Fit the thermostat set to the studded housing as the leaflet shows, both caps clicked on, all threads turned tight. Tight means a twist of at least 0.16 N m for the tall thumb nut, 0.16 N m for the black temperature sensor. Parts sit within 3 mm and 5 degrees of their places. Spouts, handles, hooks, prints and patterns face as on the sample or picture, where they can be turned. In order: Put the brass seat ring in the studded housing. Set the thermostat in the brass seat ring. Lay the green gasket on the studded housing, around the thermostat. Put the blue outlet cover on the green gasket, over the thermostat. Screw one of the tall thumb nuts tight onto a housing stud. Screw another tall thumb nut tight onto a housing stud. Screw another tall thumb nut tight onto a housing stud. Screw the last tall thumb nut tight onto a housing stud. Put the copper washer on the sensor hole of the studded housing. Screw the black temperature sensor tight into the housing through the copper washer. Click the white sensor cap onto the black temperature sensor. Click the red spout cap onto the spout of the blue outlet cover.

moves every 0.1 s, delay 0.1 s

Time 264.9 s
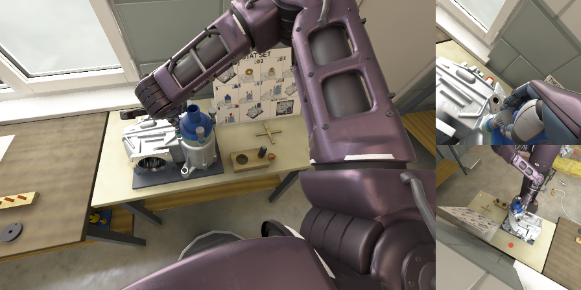C556 R469597336500600501490499600015t505526603i521551604m505555604r491536547l482535543e531522323 E480557

R500499500499485499500t499497500i500504500m500504500
R501499499500471500500t502494500i500506500m500506500r500500501l500499501
R501499499500457500500t506494501i500508501m500504501r500499502e536501501
R500500499500447500500t507496501i499504501m499501501r499499505l500498504
R500501498499443500500t506499501r499499504l500499503
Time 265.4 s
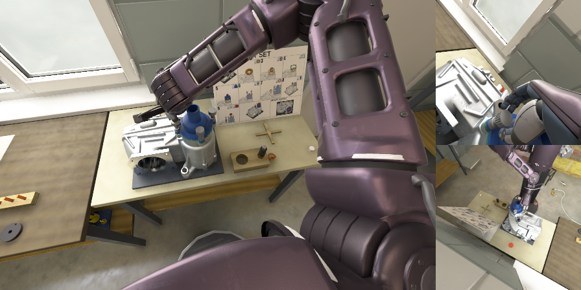C556 R469597336501600500454500589027t506519604i521558604m506561605r492534549l482535543e540520322 E480557

R500501498499446500500i499500500l501499505e516488493
R499499499500456501500t502501500r500500502e503487494
R497497501501467501500l501500503e506504501
R497498500501472501500r500500502e517530509
R500500500500472500500t500505500i500496500m500494500r500500502l500500501
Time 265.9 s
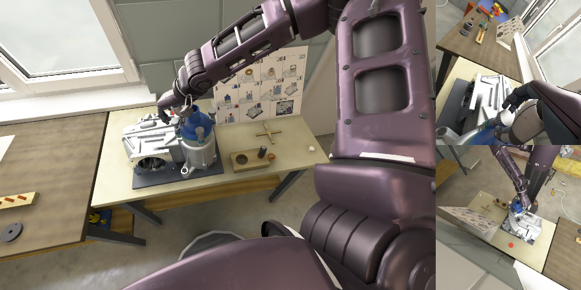C556 R469597336501600500404501527029t512518604i520559605m505560606r492533554l482533549e548519321 E480557

R501500499500471500500
R500500498500472500500i500496500m500494499
R499500498500482500500t500499500i500496500m500495499
R499500498500495500500t500499500i500496500m500499500
R499500498501510500500t500508498i499498499m500497499
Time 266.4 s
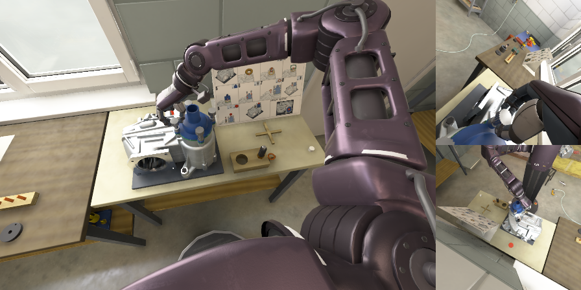C556 R469597336500600500402500482021t513521605i520555605m505554605r492533555l482533550e553535325 E480557

R500500499501522500500t502524492i498492497m500492496r500501498l500500498
R499499499500529500500t504534486i498487495m500486493r500500497e491461491
R499499499500530500500t504526490i498489496m500488494l501500498e486460490
R499499498500530500500i498489496m499487494r500500498l501500498e490475493
R499500498500533500500t508527489i498489496m498486493r500500498e500500500
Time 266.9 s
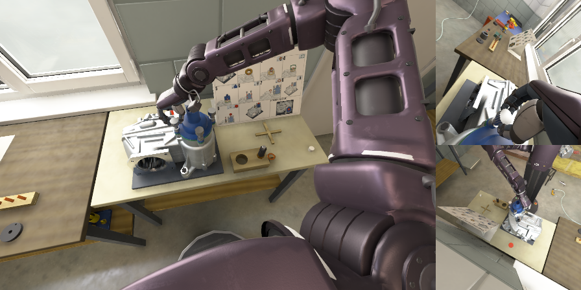C556 R469597336501600500401500517017t509524604i520553604m506554605r492533553l482533548e550523322 E480557

R499500499500542500500t511530487i498488496m498483492r500500498l500500498e503523508
R500499501500552500500t515534484i497486495m499480491r500500498l500500498
R500498502500558501500t518532484i497488495m499480490r500500498
R499498501501559500500t519529486i497488495m501483491r500500498l500500498e458494502
R499498500501549500500t521524489i497489496m505490495r500501498l500501498e454482496
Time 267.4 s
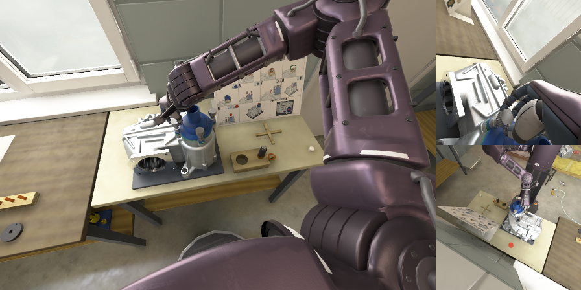C556 R469598335500600499441501581010t501528602i521551604m499550604r492533550l482533545e546528325 E480557

R500498499501537500500t523521492i497492497m505491496e462477492
R501498499501521500500t524517494i496494498m503492497r500501499
R500498499500509499500t515511498i497497499m501492497r500501499l500501499
Rt509510498i498495499m500492498
Rt507508498m501495499
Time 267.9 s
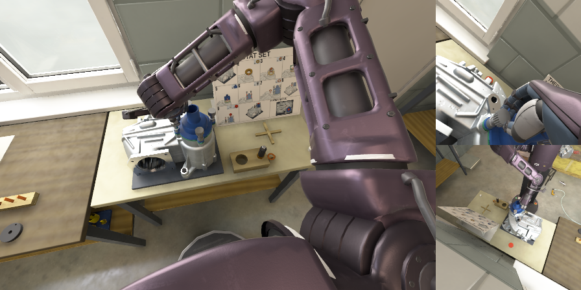C556 R470597336500600501491499600006t506532602i520551605m504548603r492535548l482534543e531522323 E480557

R495499497t508508499i499494499m501496500r499501499
Rt508506499i499495499m500498500r499501500l500500501e497497498
Rt508499500i499500499m500504500r500500501l500500502
R495500497499492500500t508492502i500505500m500510501r500499505l501498506e503494498
R495500497499481500500t508489502i500507500m501512501r500498507l500499504e513495499
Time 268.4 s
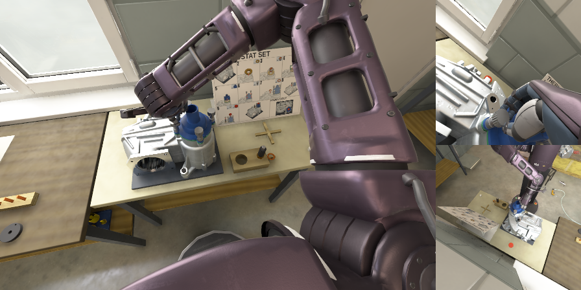C556 R470597336501600501492499600009t504529603i520553605m505548604r491536548l482535543e530521322 E480557

R495499497499467501500t511489502i500507500m501510501r500499506e527499501
R497500497499453500500t510492501i500503500l500500501e538503501
R501500499500445500500m500501500r500500502l500500501
R502501498499443500500t500501500
R501500498499447500500t498502500l500500501e514489494
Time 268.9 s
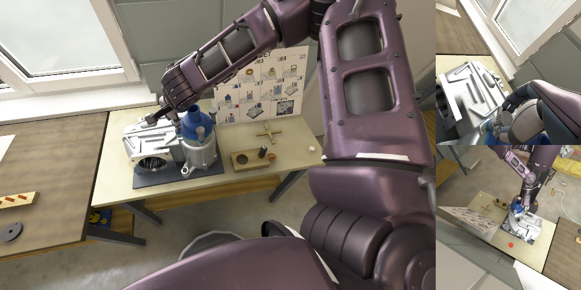C556 R469597336501600500435501576031t515517605i520560605m506561605r492534555l482533548e544520322 E480557

R498498499500458501500e504490495
R497497501501468502500e509508502
R498499500500472501500t499500500l501500501e519534510
R500500499500471500500t499505500i500495500m500495500l501499501
R501500499500470500500
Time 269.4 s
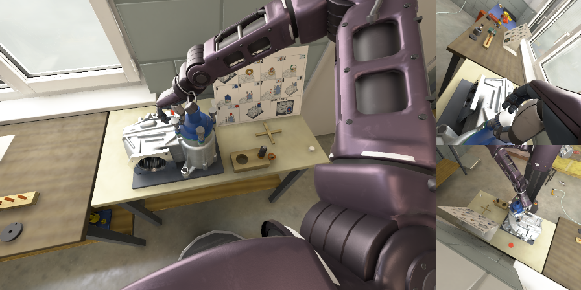C556 R469597336501600500401501516029t513519605i520560605m505560605r491534556l482533549e550523322 E480557

R500500499500473501500t500505500i500495500m500495500
R499500498500484501500t500500499i500495500m500495500
R499500499500498500500t501510497i499495498m500496498r500500499
R499500499501514499500t502525491i498489496m499490495r500500497l500500498
R499500499501524499500t504536483i497484493m499485492e497471494
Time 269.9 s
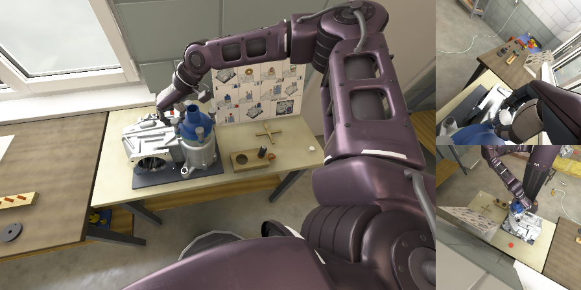C556 R469597336500600500402500483019t513522604i520554606m505554605r492534556l482533550e553536325 E480557

R499499499501529500500t504535483i497483494l501500498
R499499499500530500500t507535482i497483493m499484492r500500498l501501498
R499499499500531500500r500500498e492479494
R499500499500534500500r500500498l500500498e502507502
R500499501500544500500t514533484i498485494r500500498l500500498e503525508
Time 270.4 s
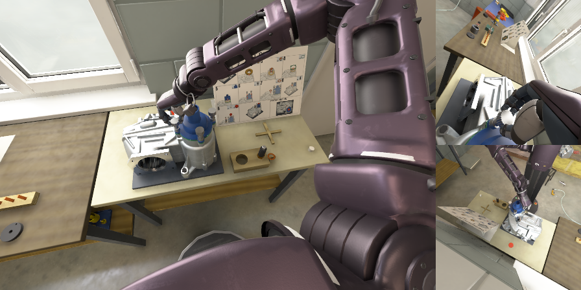C556 R469597335501600500404501529015t505525603i519552604m503553604r492534552l483533547e549521322 E480557

R500499502501554501500t517530486i499487495m502485493r500500498
R500498502501559501500t520528488i499489496r500500498l500500498e469504505
R501498502501558500500t521525490i498491497m502485494r500501498l500501498e457491501
R501498501501547499500t524521492i497494498m501488495e454481495
R502498501501535499500t525517495i497497499m501489496r500501499e463479492
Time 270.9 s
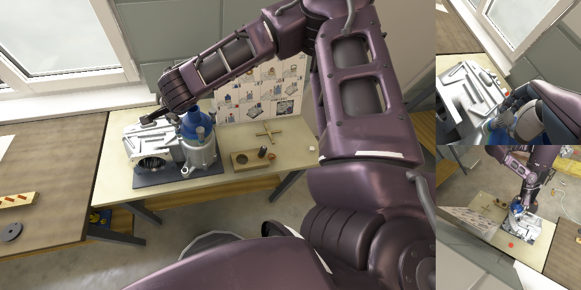C556 R469597335499600499460500592008t497530600i521546603m504555605r492534549l482534544e541526325 E480557

R503497501500519499500t525512497i497500499m500490496r500501499l500501499
Rt524507500i498502500m500491497
Rt523503502i498505501m499493498
Rt521502502r500501499
R500498498500502499500t513504501i499499500m499494498
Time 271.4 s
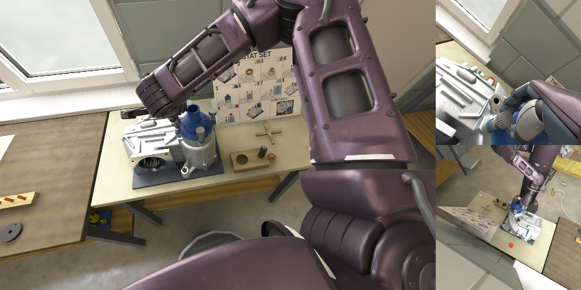C556 R469597336500600500489500599010t498529601i521551604m505554605r492535548l482535543e532522322 E480557

Rt503502500m500501500
Rt494501498i501497499m501505501r500499501
Rt495498498i501499499m501507501
Rt497496499i501502499m501508501
Rt505489502i500509500m500510501r500500502l500500502
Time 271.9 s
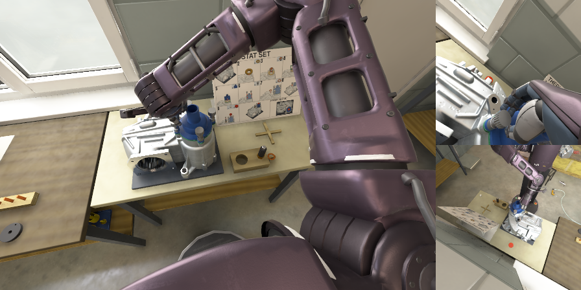C556 R469597336500600500491500600013t498528601i521553605m505554604r492535548l482535542e531521322 E480557

Rt512488503i499509501m500506501r500498503l500499503
Rt512492503i499505501m500502501r500499505l500498505
Rt509498501m500499500r500500503l500499503
Rr500500502
Ri499500500r500500503l501499503
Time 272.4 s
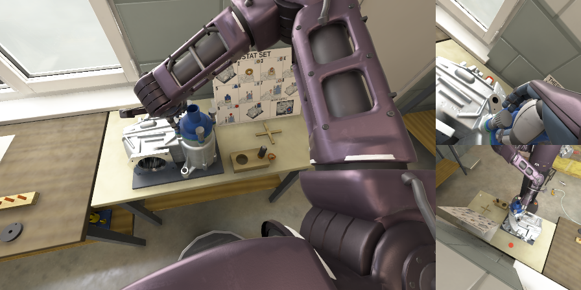C556 R469597336500600500491500600032t510516604i521561605m506562606r492534552l482533547e531521323 E480557

R499497498t502500501l501499503e499495498
R499492499e499490496
R499485499e500482492
R499478499e502479490
R500478498e504482491
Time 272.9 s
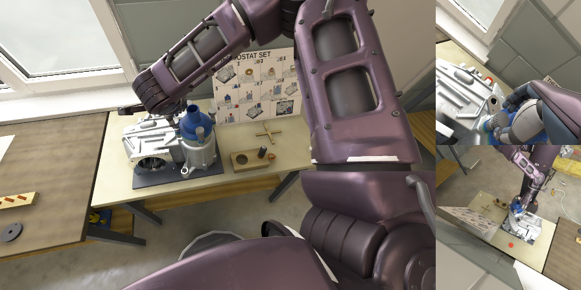C556 R469594336500600500491500600032t513517605i520561605m506561605r492534555l482533550e531518321 E480557

R500483498
R500491499
hold
hold
hold
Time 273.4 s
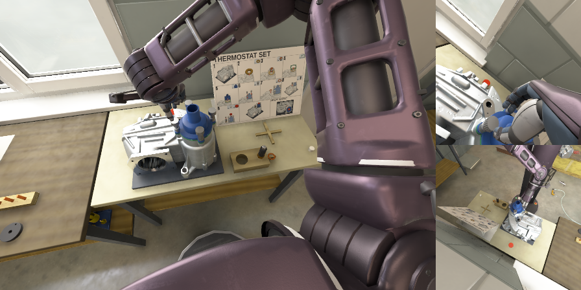C556 R469587336500600500491500600031t513517605i520561605m506561605r492534555l482533550e532512318 E480557

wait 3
R499500498
hold
R499500499
hold
R499500499
Ri500501500
Rt500496500i500506501m499495497
Rt500487501i498516502m499485487
Rt500478500i496523500m499476470
Rt500477498i494521497m500483468
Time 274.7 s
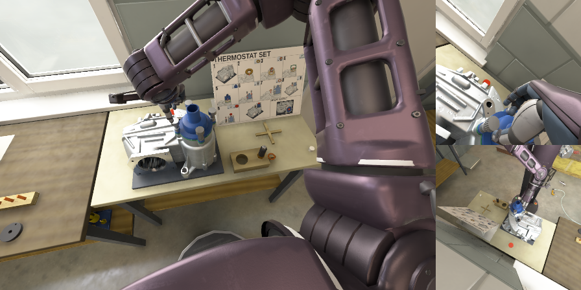C556 R469587336500600500491500600039t513509606i519572607m505550597r492534555l482533550e532512318 E480557

Rm501491475
Ri497505498m501498488
Rt500497499m501498494
Rm500500496
hold
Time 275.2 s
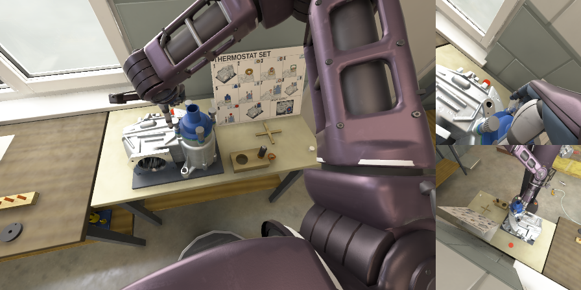C556 R469587336500600500491500600059t512490603i513587604m505536565r492534555l482533550e532512318 E480557

Rm500501498
hold
Rt500503501i499498501
R499495499t500509500i499491498
R500489499t501514495i500488494
R509484499t500514489i500487488
R521482500500499500500t500512487i501490488
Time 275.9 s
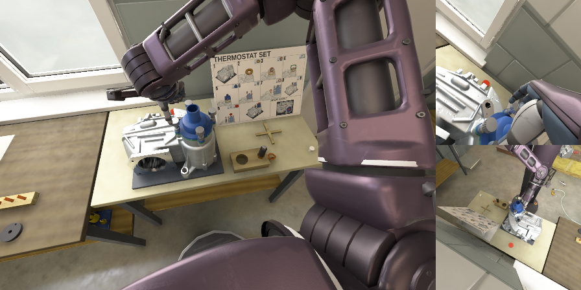C556 R470584336500600500491500600042t513501602i513576601m505537562r492534555l482533550e533511318 E480557

R536486501t500508493i500496496
R548493501500499500500t500508499i501493499m500500499r500500499l500500499e551496493
R554498502500499500500t500503498i500498498m500499500r499500500l500501500e557501491
R554500502t500506499i501493497m500500499r500500499l500500499e559507488
R554500501500499499500t500498498i500501498r500501500l500500501e560512484
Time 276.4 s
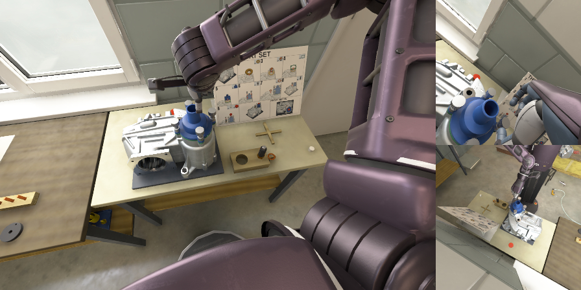C556 R491580337500600500489500599025t513513592i513565592m505536562r492534555l482533550e554509315 E480557

R553500501500498499500t500498499i500502500m500500501r500500501e560516480
R554500502m500500501e562522475
R553502502500499499500e559529472
R551510502500499499500e556543472
R548519502500498500500e552558471
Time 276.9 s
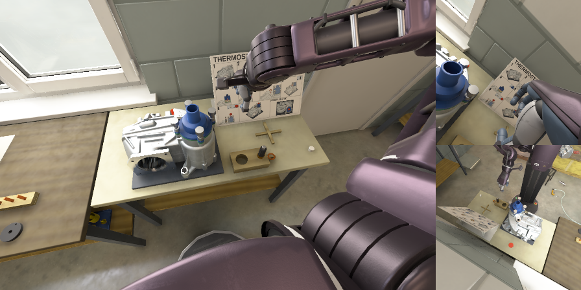C556 R519581338500600500487500599027t513512591i513567591m505537563r492534556l482533550e584519304 E480557

R543530502e542561471
R536538501e530554473
R527544501500499499500e519540478
R522549501e513528482
R520551501e509520485
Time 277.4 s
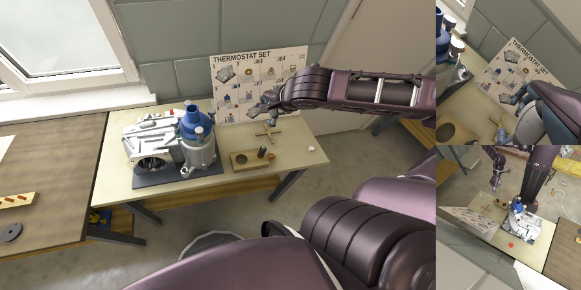C556 R538599339500600500484500599027t513512591i513567591m505537563r492534556l482533550e603545290 E480557

R519550501
R519551500
R519551500500499500500
R519551501
R518550501
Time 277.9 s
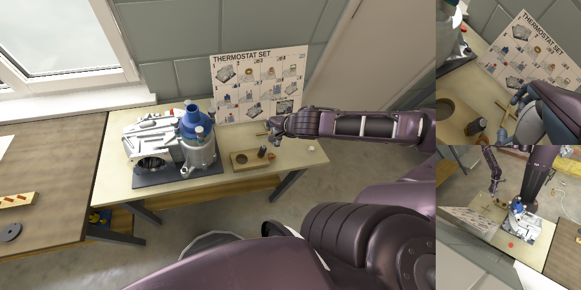C556 R548625339500600499483501599027t513512591i513567591m505537563r492534556l482533550e606552285 E480557

R517547501501500500500
R516543501
R512533500500499500500
R508521500e497510501
R504510500e502511494
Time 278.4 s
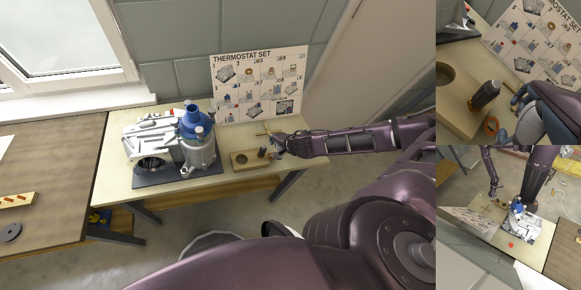C556 R556647340500600500482500598027t513512591i513567591m505537563r492534556l482533550e602555292 E480557

R502504499
hold
hold
hold
R499506500
R499513500
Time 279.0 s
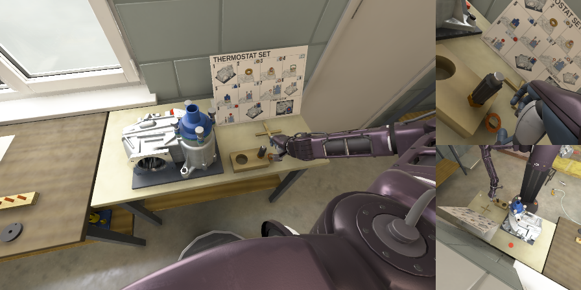C556 R557649340500600500482500598027t513512591i513567591m505537563r492534556l482533550e603558290 E480557

R499519499
R499520500
R499518500
R499514500
R499508499
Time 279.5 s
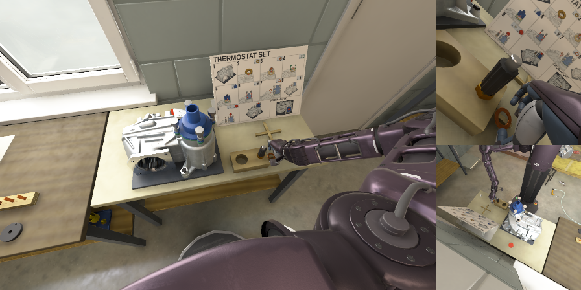C556 R557657340500600500482500598027t513512591i513567591m505537563r492534556l482533550e599562295 E480557

hold
hold
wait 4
R499499501
hold
hold
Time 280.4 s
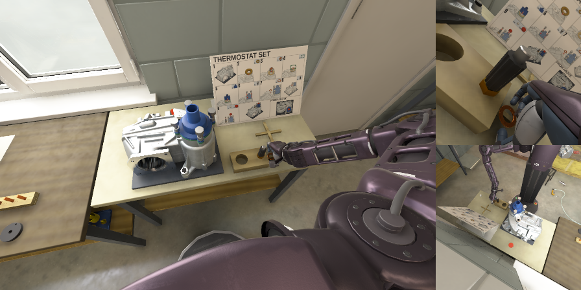C556 R557659340500600500482500598027t513512591i513567591m505537563r492534556l482533550e598563295 E480557

hold
R500500499t500505500i500495500
hold
Ri500495500
R499500499i501495500
Rt501501500i501495500
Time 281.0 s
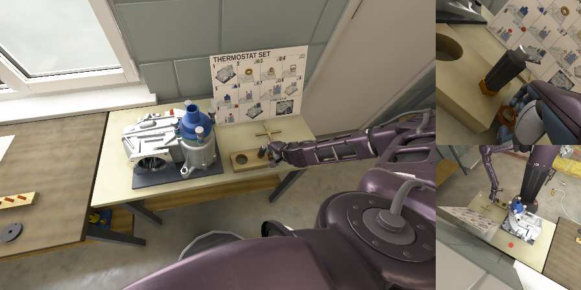C556 R557660340500600500482500598020t513516591i514562591m505537563r492534556l482533550e598563295 E480557

Rt500498500i500495500
Rt500499500i500499500
Rt500501499i500499499m500500498r500500498l500500498
Ri500500499m500500497
Rt500504499i500498499r500500497
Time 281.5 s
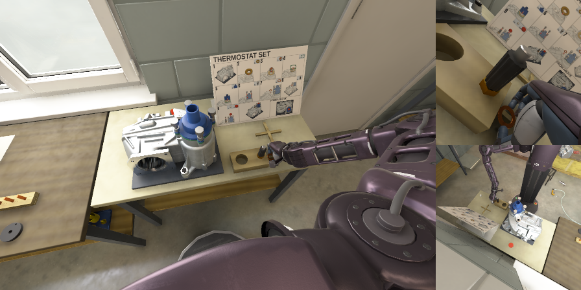C556 R557660340500600500482500598019t513516591i514558592m505537562r492534555l482533550e598564295 E480557

Rm500500497l501500498
Rt500502500i500497500r500500498
Rm500500498r500501498l500501498
hold
hold
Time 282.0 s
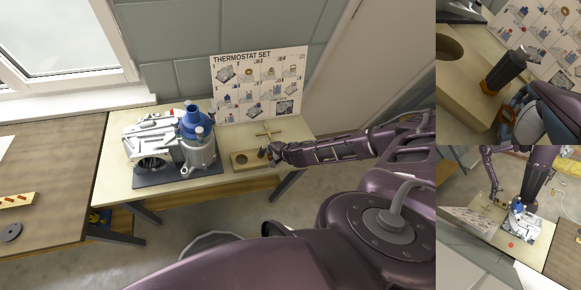C556 R557660340500600500482500598017t513518590i514558592m505537558r492534552l482533547e598564295 E480557

R499496500
R499493500
R500490500t500502500i501496499
R500489499
R499489499
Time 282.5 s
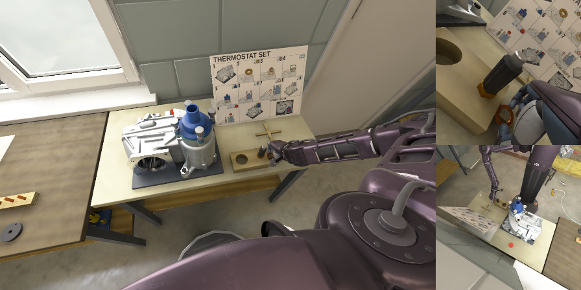C556 R557657340500600500482500598016t514518591i514557592m505537557r492534551l482534546e599562294 E480557

R499490500t500503499i500497499
hold
Ri500496499
R499499500m500500499
Rt500503498r500500499
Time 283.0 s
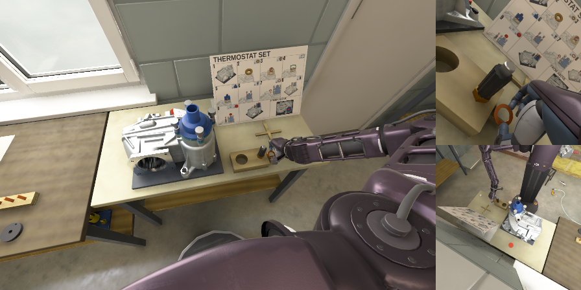C556 R557654340500600500482500598015t514519591i514556591m505537557r492534551l482534546e601561293 E480557

Rl500500499
R503500500
R509502501t500502499
R519505503t500501499l501500500
R530508506501500500500t501502499i501497499
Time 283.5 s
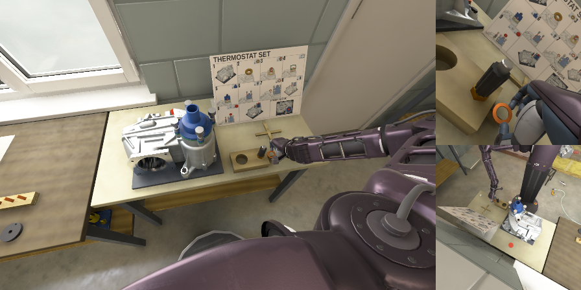C556 R559654340500600500482500598012t514521590i515555591m505537557r492534550l482534545e601560292 E480557

R533510506i500498500r500500501
R525511504t501504501i500497501m500500506r500499505l500499505
R515511502t500504501i500497501
R508511502t500504501i500496501r500500504
R503509501t499489500i498516500l500500501
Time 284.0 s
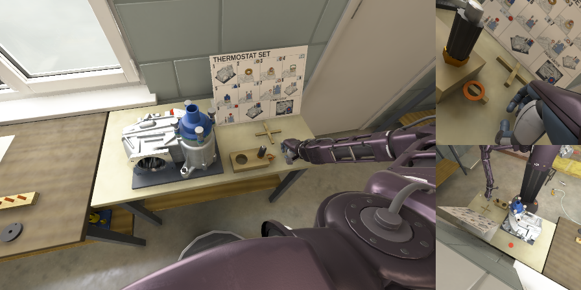C556 R572659342500600501482499598006t515525591i515550592m505536561r492533554l482533549e602561290 E480557

Rt499487500
Rt499488500i498515499
Rt499493500i499509500
Rt498497500i499506500
Rt499498500
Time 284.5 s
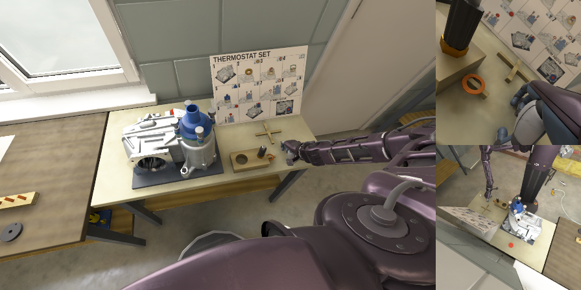C556 R573662343500600501482499598026t513513591i513566591m505537562r492534556l482533550e602563291 E480557

hold
R500500500t501500500
Rt501502500i501497500m500500498r500500499l500500499
Ri500497500m500500497r500500498l500500498
Rr500500497
Ri500498500m500500498l501500498
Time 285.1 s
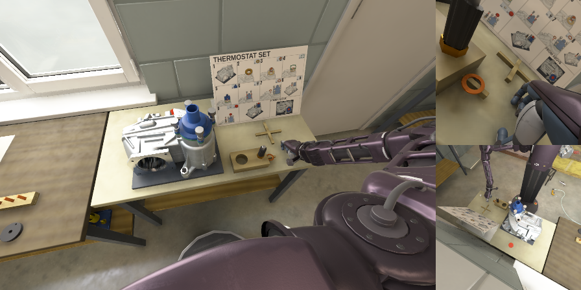C556 R573662343500600501482499598026t513513591i513567591m505537560r492534554l482533549e602562291 E480557

hold
R498500500m500500499r500501499l500501499
R494499498
R489497497
R483494496t500499500m500500501r500500501
R478493495t500498500i500501500m500500504r500499503l501499503
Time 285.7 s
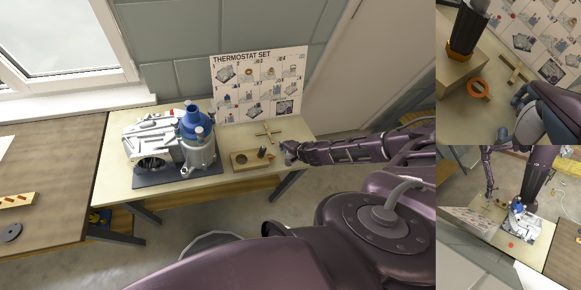C556 R570661342500600501482499598024t513514591i513566591m505537559r492535552l482534547e601562291 E480557

R477494494
R478496494l500499502e495499508
R480498496r500500501e495499508
R482499497
R485500496
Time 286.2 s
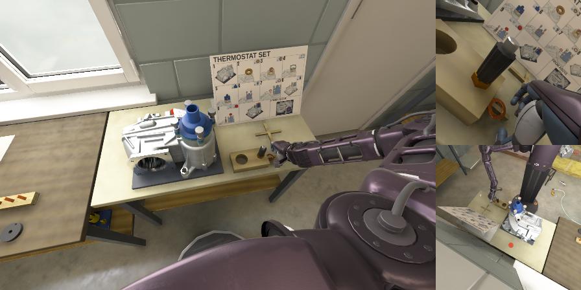C556 R560659340500600501482499598027t513512591i513567591m505537563r492534555l482532550e600562294 E480557

R487499497
hold
hold
R499500500
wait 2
Rt500505500i500495500
hold
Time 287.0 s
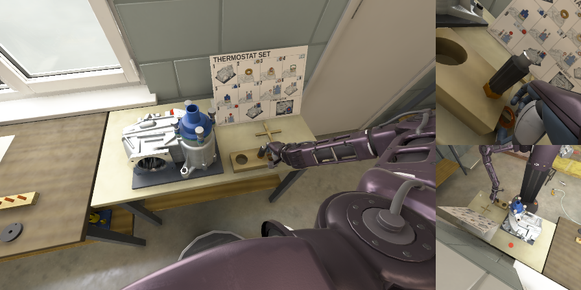C556 R556659339500600501482499598027t513512591i513567591m505537563r492534555l482532550e598564295 E480557

hold
R498500500i500495500
hold
Rt501501500i501495500
R500499499t501503500i501495500
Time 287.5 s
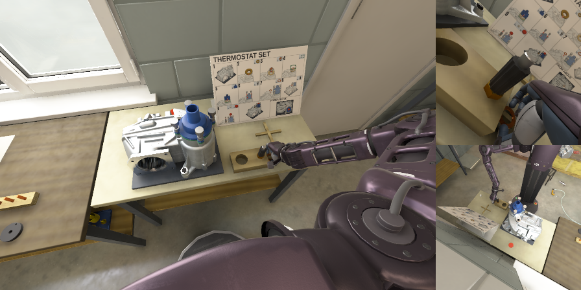C556 R555659339500600501482499598018t513517591i514559591m505537563r492534555l482532550e598564296 E480557

Rt500501500i500500501
Rt500502499i500498499m500500499
Rt500503498i501497498m500500497r500500498l501500498
Rt500503499
Rt500504499i501495499m500500497r500500497
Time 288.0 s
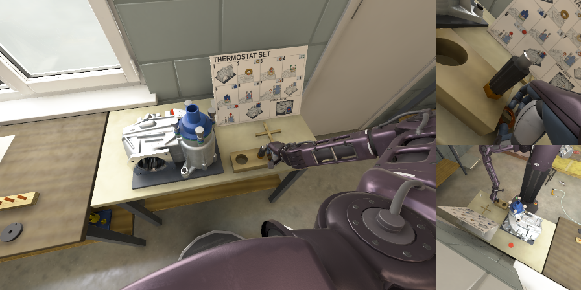C556 R556659339500600501482499598016t514519590i514558591m505537561r492534555l482532549e598564295 E480557

R499500500m500500497l500500498
Rr500500498
R500499500m500500497r500500498l500500498
R501497500
R506495501m500500498r500500498l500501498
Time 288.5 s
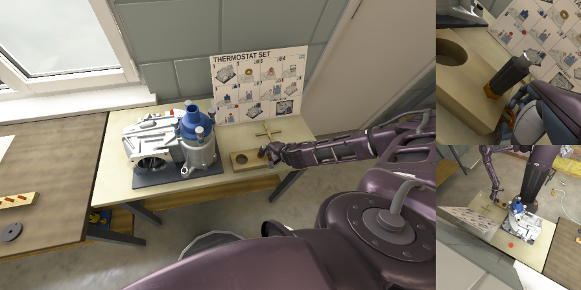C556 R556659339500600501482499598015t514519591i515558592m506537557r492534551l482533546e598563295 E480557

R515495503
R522495504
R525496504m500501499r499501499l500501499
R524496504
R518497503
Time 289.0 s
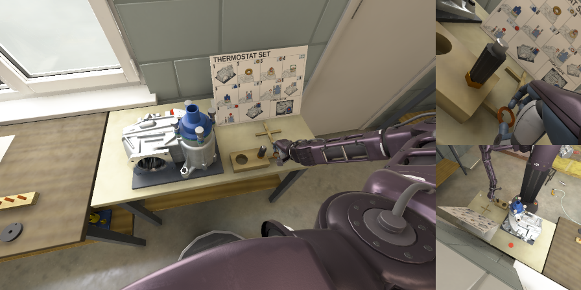C556 R564657340500600501482499598015t514520591i515558592m506537555r492534549l482534544e602561291 E480557

R510498502
Ri501494497r500501499
hold
hold
R499499500500496499500
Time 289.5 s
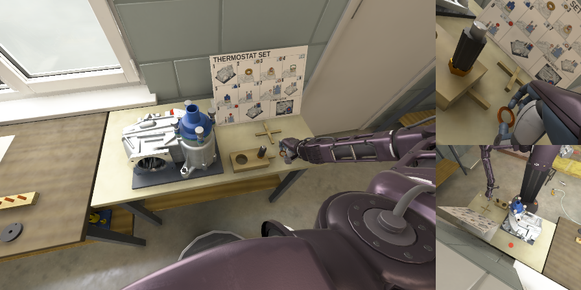C556 R569656341500600501482499598016t514520591i515558592m506538554r491535548l482534544e603560289 E480557

R499497500500492499500
R500496500500489500500
R500495499500487500500
R499495499500485500500
R499495500500485500500
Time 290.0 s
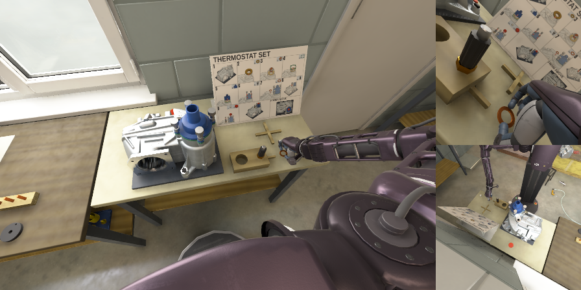C556 R569655341500600501468500595016t514519591i515558592m506538554r491535548l482534544e604559288 E480557

R499496500500487500500
R499496500500490500500
R499497500500494500500
hold
hold
